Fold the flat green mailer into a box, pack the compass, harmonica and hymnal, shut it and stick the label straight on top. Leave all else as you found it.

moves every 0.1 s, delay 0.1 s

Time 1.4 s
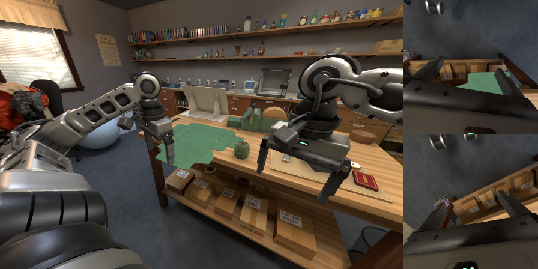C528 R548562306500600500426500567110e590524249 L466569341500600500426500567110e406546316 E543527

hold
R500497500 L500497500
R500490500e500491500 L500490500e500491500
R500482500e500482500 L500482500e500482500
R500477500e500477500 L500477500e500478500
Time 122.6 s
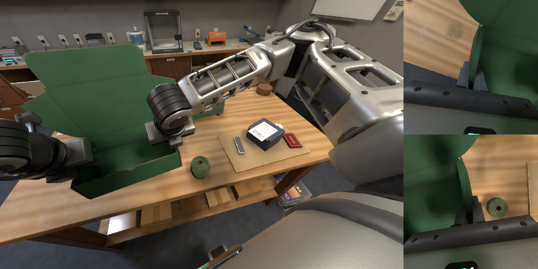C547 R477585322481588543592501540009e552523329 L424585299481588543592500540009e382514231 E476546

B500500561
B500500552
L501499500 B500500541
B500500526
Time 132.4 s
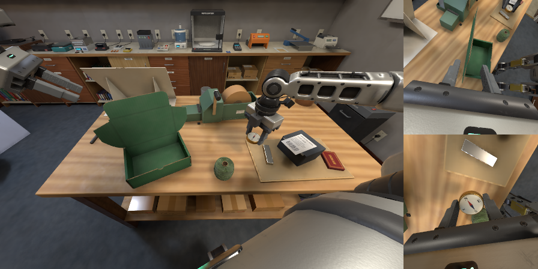C547 R544600336501600501551500414051e605532306 L417551333563572529542500409044e387522245 E476546

R439500486
R438499487500501500500e452495536
R438500488500502500500e445495533
R438500490500502501500e444497527
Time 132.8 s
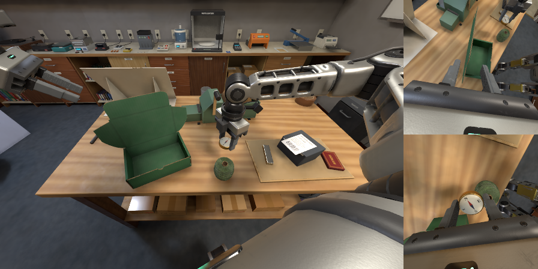C547 R521600331501600500549500413051e590531318 L417551333563572529542500409044e387522245 E476546

R439500491500502501500e443499521
R438500492e440501516
R438500494500501500500e439504511
R438501494500501501500e439503505 Le500500500
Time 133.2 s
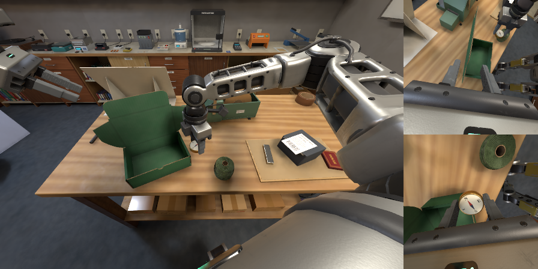C547 R493600326501600500547500412051e564530328 L417550333563572529542500409044e387522245 E476546

R438502494500501501500e441505499
R438501495500502501500e440507494
R437500495e439505488
R439504494501501500500e440506482
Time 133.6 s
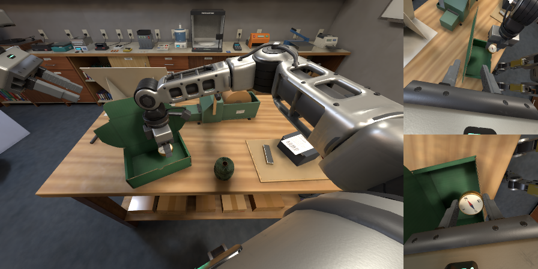C547 R466601323501600499545499411051e537533328 L417551333563572529542500409044e387522245 E476546

R446513495501501500500e446511478
R456524497
R475535499
R492542501
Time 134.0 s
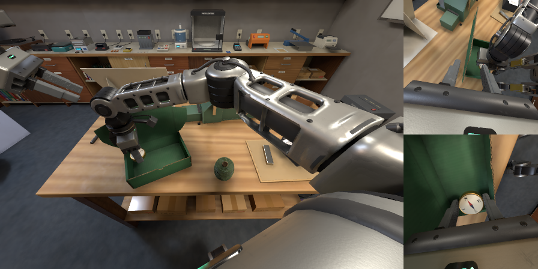C547 R442606321501600500543499410051e513538318 L417551333563572529542500409044e387522245 E476546

R500544502
R501542501
R501532501
R501520501
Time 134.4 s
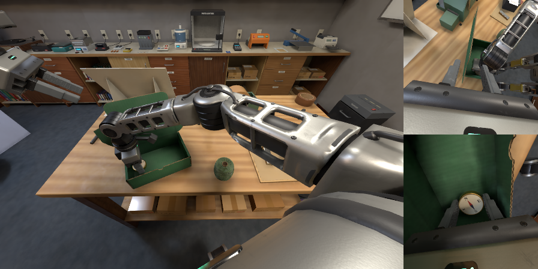C547 R440625321501600500543500410051e508549314 L417551333563572529542500409044e387522245 E476546

R501509501
hold
hold
R500500500500500500513
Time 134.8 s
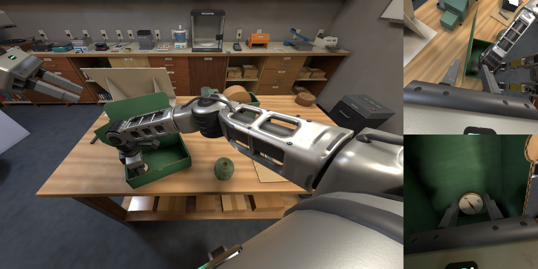C547 R440630321500600500544500410051e508553312 L417551333563572529542500409044e387522245 E476546

hold
hold
hold
R500489500e501490504
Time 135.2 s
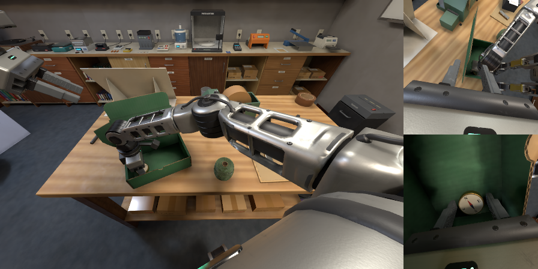C547 R440630321500600500544500410064e508553312 L417551333563572529542500409044e387522245 E476546

R500468500
R501453501500501500500
R501449500
R510454501500504500500
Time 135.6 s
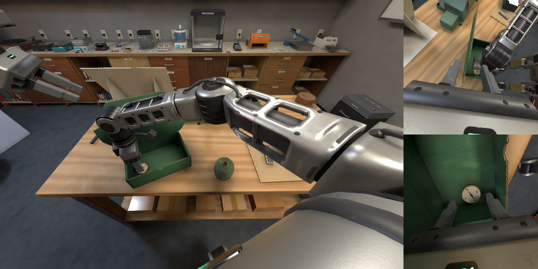C547 R440612321500600500543500410064e511542317 L417551333563572529542500409044e387522245 E476546

R525463502500511500500e529473518
R541476505499518500497
R552490505499523500500
R558499505499525499500
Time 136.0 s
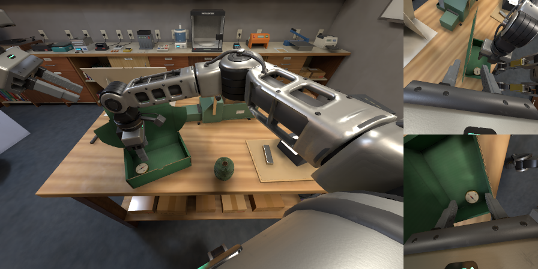C547 R453601322500600500524501403061e522534323 L417551333563572529542500409044e387522245 E476546

R560501506499526499500e555493512
R560501506499527499496
R560501505499527499500
R560501506500526500500
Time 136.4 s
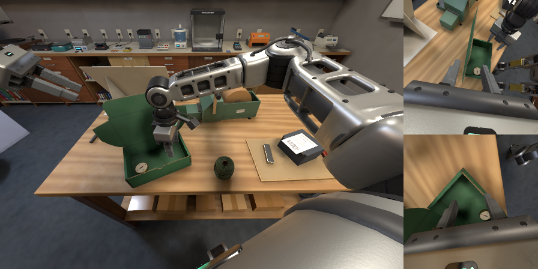C547 R479599325500600500485500401057e546530329 L417549333563572529542500409044e387522245 E476546

R560502506500526500500
R560501506499526499497e557497488
R559501507499526499500
R559501507500526499500
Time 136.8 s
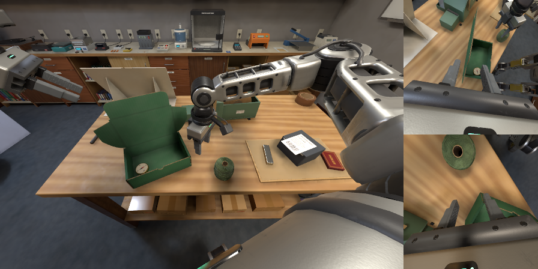C547 R505602328500600500448500414054e573532326 L417551333563572529542500409044e387523245 E476546

R559502508500526499500
R558500509500526500500
R558500509500526500500
R558500509500526499500
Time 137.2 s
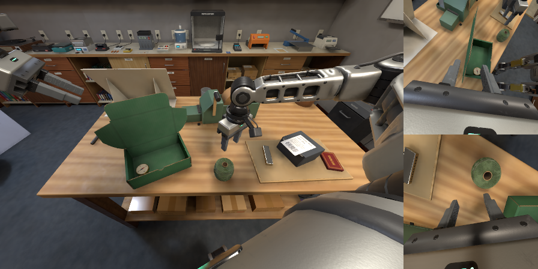C547 R534602333499600500416499446054e601533310 L417552333563572529542500409044e387523245 E476546

R558500509500526499500
R558501510500526500500
R558503509500526500500e525507462
R555511508499526499500e519508468
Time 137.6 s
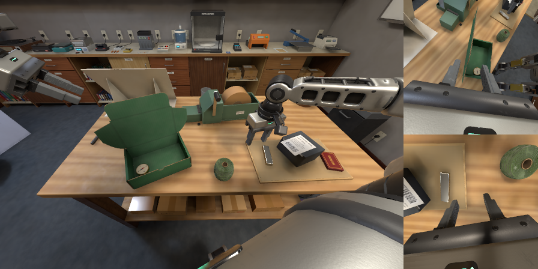C547 R556602336499600500402499478054e613534297 L417552333563572529542500409044e387522245 E476546

R549524508500527499500e512505477
R535525506500521499500e506502486
R516513502500510500500
hold
